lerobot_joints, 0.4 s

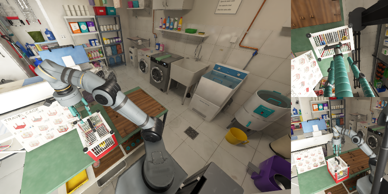R joints 30 -69 36 45 -43 123 54, 523 186 370, 0 -1 -100, -84 -54 0, 60. Torso joints 845. Base. Camera 6 117 847, 59 -47 -66, -62 -78 0
{"j1.pos": 30.0, "j2.pos": -69.3, "j3.pos": 35.9, "j4.pos": 45.3, "j5.pos": -42.8, "j6.pos": 122.7, "j7.pos": 53.9, "grip.pos": 47, "t1.pos": 845.5, "forward.pos": 0.0, "left.pos": 0.0, "turn_left.pos": 0.0}

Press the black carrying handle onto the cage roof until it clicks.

{"done": true}
